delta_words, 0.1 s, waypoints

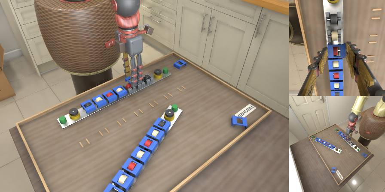R -57 524 683, 1 100 0, 60 0 -80, 44. Base. Camera 599, -1 67 74, 100 2 0

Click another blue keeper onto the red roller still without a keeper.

R left 13 down 2 near 3 tipaway 0 close 9 B501500500
